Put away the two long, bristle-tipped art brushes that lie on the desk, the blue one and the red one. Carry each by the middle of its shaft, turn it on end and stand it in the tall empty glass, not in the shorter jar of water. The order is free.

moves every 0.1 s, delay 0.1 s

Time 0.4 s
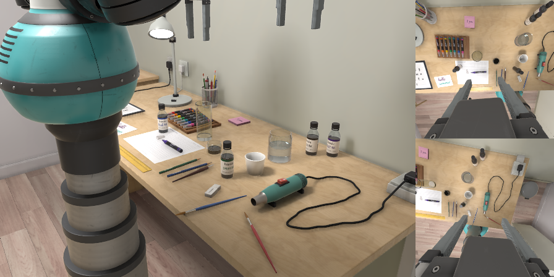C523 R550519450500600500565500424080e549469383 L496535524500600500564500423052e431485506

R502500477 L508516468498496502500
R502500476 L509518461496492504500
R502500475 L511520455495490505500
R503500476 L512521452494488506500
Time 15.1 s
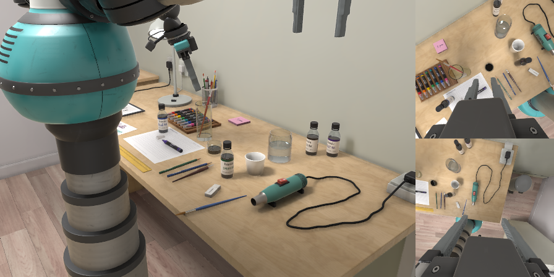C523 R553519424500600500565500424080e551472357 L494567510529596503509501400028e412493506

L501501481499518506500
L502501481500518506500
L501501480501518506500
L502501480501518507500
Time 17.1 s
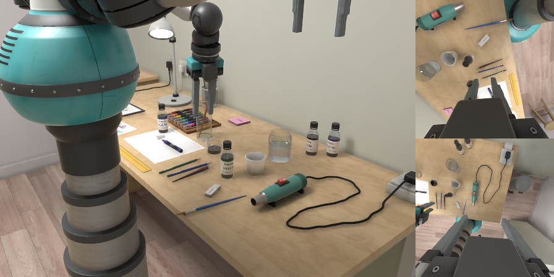C523 R553519424500600500565500424080e551472357 L499574469494598517405500470028e455491500

L502506481506518501500e524499487
L503506481506517501500e525501485
L502507481506517501500
L502508481506518500500
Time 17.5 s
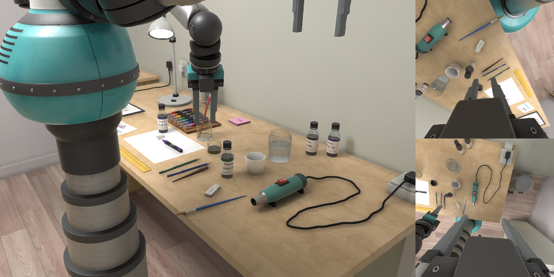C523 R553519424500600500565500424080e551472357 L500576461498596528400499496028e466491494

L502509482506518499500
L503509483506518499500
L503510482506518499500
L502511482506518498500
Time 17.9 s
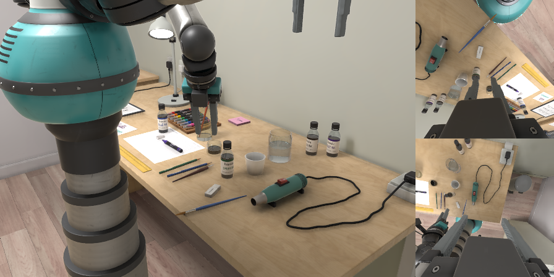C523 R553519424500600500565500424080e551472357 L501581453508593536403499524028e475494487

L502511484506518498500
L502512485506518497500
L502514485505518497500
L501515485505517497500
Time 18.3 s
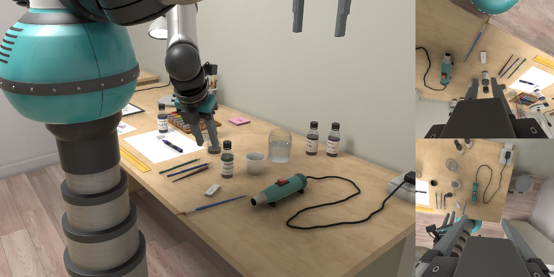C523 R553519424500600500565500424080e551472357 L502586446522589540413500549028e481498480

L501515487505517496500
L501516488505518496500
L502517489504518496500
L502518490504518495500e499523494
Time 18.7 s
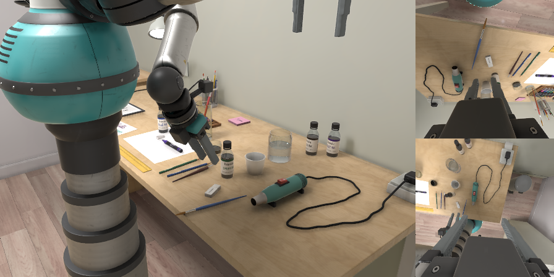C523 R553519424500600500565500424080e551472357 L503593441538584539429500570028e486504472

L501519491504518495500e491531502
L500521493504517495500e487533505
L500524493503515495500e485532505
L500526494502513495500e482532505
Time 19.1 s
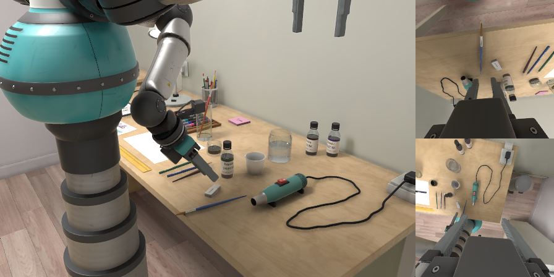C523 R553519424500600500565500424080e551472357 L503603437552579532449499586028e481518473

L500525496501509497500e482528505
L500524498501505499500e483525503
L501518499500502499500e487518502
L500512499e491512501
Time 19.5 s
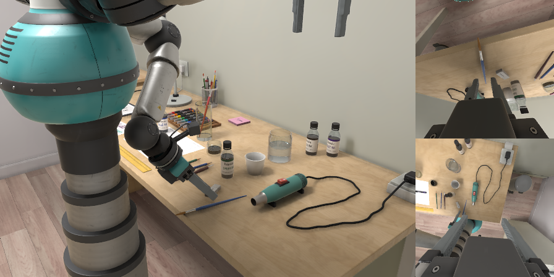C523 R553519424500600500565500424080e551472357 L503612436558577528457499590028e474529475

L500506500e495506501
L500502500
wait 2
L500501500
L501503500e495504501
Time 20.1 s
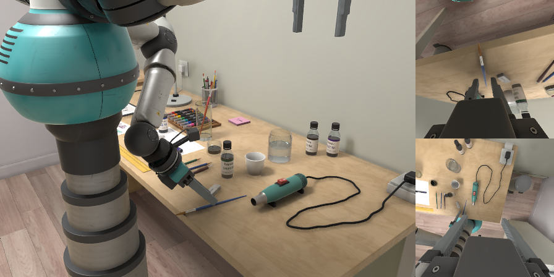C523 R553519424500600500565500424080e551472357 L503614436558577528457500590028e473530475

L501505500500499500500e492508501
L501506500e492509501
L501505500e492508501
L500505500e492507501
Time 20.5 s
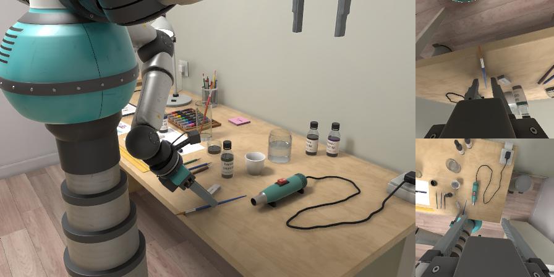C523 R553519424500600500565500424080e551472357 L504616436558577528456500590028e469534475

L500505501e493506501
L500504500e493506502
L500503500e492506502
L499503500e492506502
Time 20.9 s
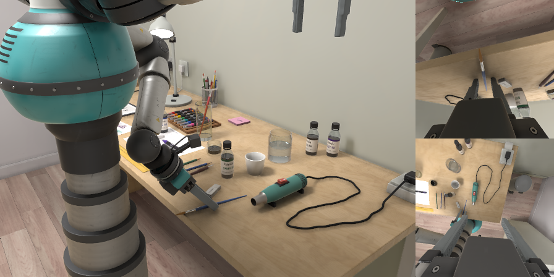C523 R553519424500600500565500424080e551472357 L504618436558577528456500590028e466536476

L500503500e492506501
L500500500e501499500
hold
hold
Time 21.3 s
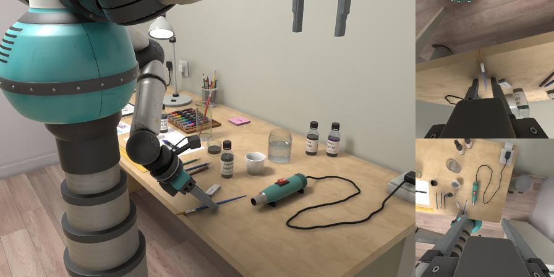C523 R553519424500600500565500424080e551472357 L504618436558577528456500590028e465537476

hold
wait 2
L500500500500500500472
hold
Le494504502
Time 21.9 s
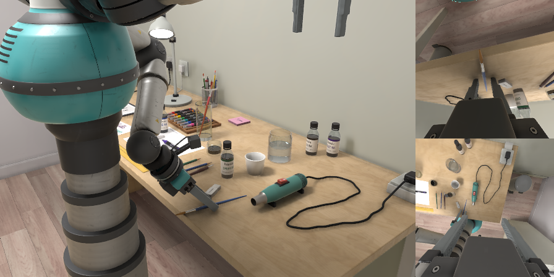C523 R553519424500600500565500424080e551472357 L504618436558577528456500590022e465537476

hold
hold
L500500500
hold
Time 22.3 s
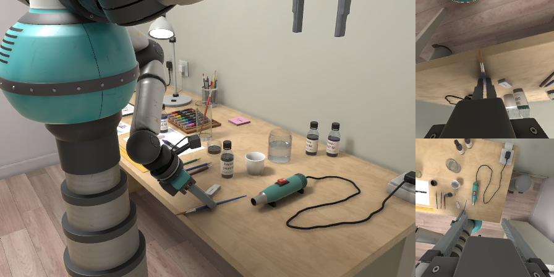C523 R553519424500600500565500424080e551472357 L504618436558577528456500590006e464538476

hold
L500493500e494501504
L500486500e489502508
L499477501e486501511
L500469501500499500500e490497511
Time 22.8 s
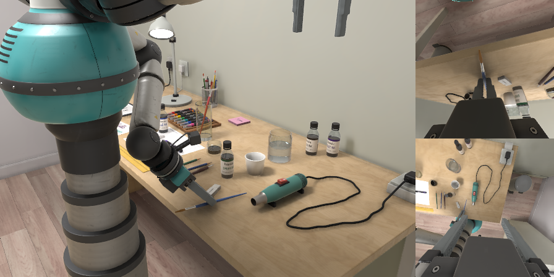C523 R553519424500600500565500424080e551472357 L504614436558577528456500590006e460538480

L501460502500497501500
L501455504500495502500
L500457506498490504500
L500462507497485505500e511487503
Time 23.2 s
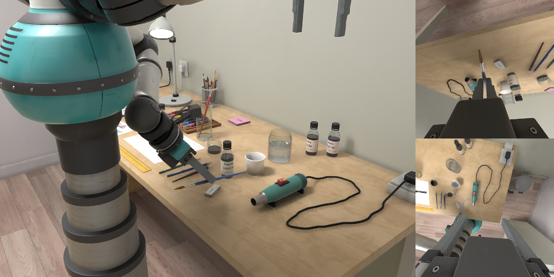C523 R553519424500600500565500424080e551472357 L504597437554578530451500587006e460533484

L500468509496483506500e511488501
L500473511496483506500
L500477514495482506500e503490505
L500479516494482506500e505481508
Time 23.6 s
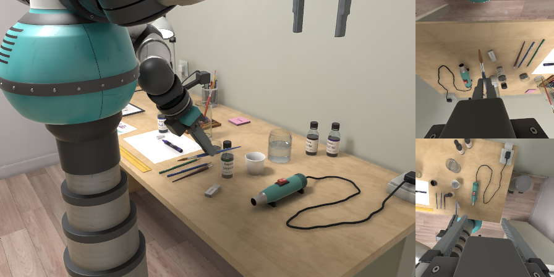C523 R553519424500600500565500424080e551472357 L503583441538585537431500572006e464528485

L500481519494483505500e505473512
L499484520494483505500e502470515
L499487521494483504500e498469516
L499488522493483504500e494469516
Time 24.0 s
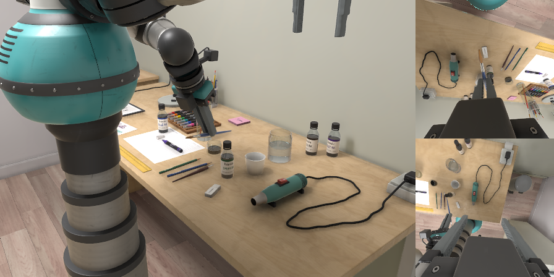C523 R553519424500600500565500424080e551472357 L503575449522590536415500552006e464516491

L499490522492483504500e489474516
L499491522492483503500e484483515
L499491522492483502500
L498492522492483502500
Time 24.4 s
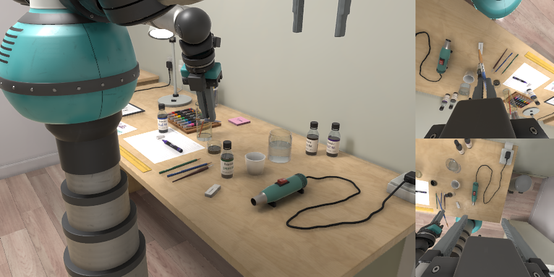C523 R553519424500600500565500424080e551472357 L503571459509595530404501528006e458507498

L498493522492483502500
L499494522492483501500
L499494522492484500500
L499494522492484500500
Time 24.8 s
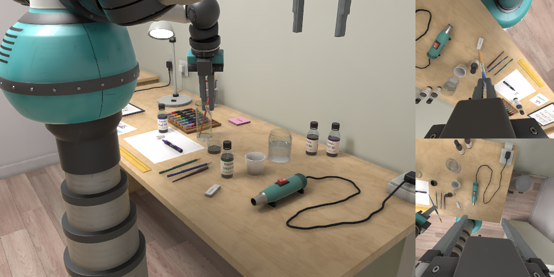C523 R553519424500600500565500424080e551472357 L502568468501598518400501503006e449506502

L499494522492483500500
L499494522492483500500
L499495522492483499500
L499495521492483498500
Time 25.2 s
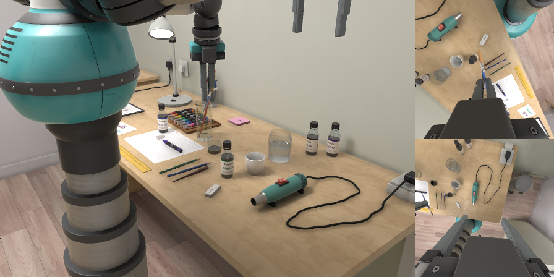C523 R553519424500600500565500424080e551472357 L502565478499600506403500478006e440505504

L498495521492483498500
L499495522492484498500
L499495522492484497500
L499495521493483497500
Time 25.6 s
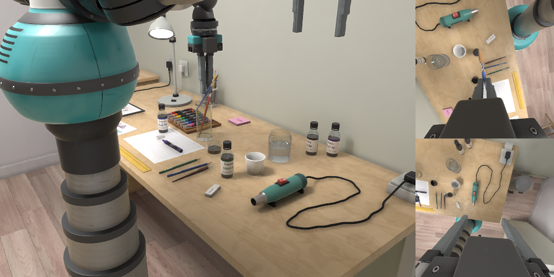C523 R553519424500600500565500424080e551472357 L501562487502600493411499454006e432504506

L499495521493483497500
L499496521493483496500
L500496521494483496500
L500496521494483496500
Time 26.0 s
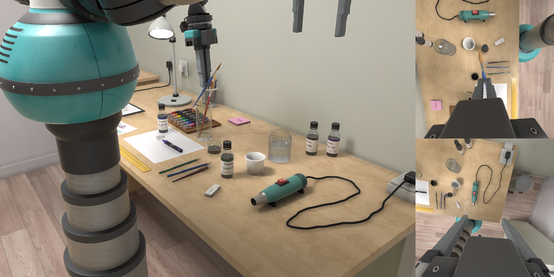C523 R553519424500600500565500424080e551472357 L500560497511598484426497433006e426504506

L499496521494483495500
L499496522494483495500
L500496521495483495500
L500497521495482494500
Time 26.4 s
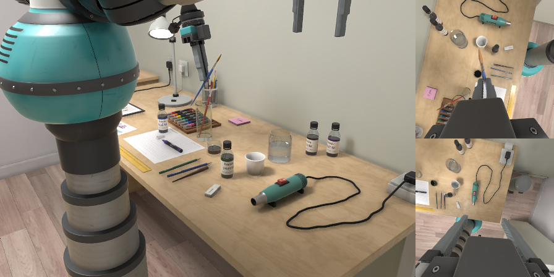C523 R553519424500600500565500424080e551472357 L500558506522595479445495417006e420504506

L500497521496482494500
L499497521496483494500
L500498521496483494500
L500499521497482494500
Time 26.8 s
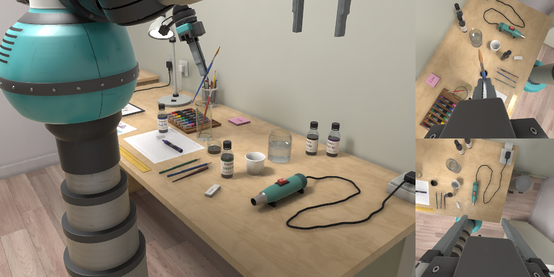C523 R553519424500600500565500424080e551472357 L500557515536591481468493405006e413505505

L500499522498482494500
L500499522498482494500
L500499521498483494500
L500500521499483494500
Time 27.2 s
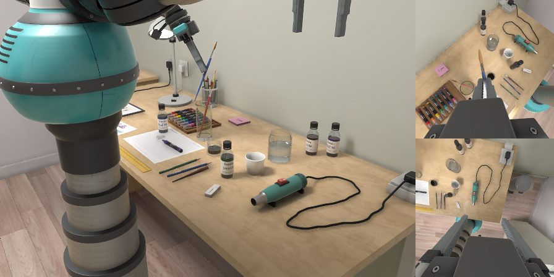C523 R553519424500600500565500424080e551472357 L500557525548587489494490401006e408505504

L501500521500482494500
L501501521500483494500
L501501521500485494500
L499503521501486496500
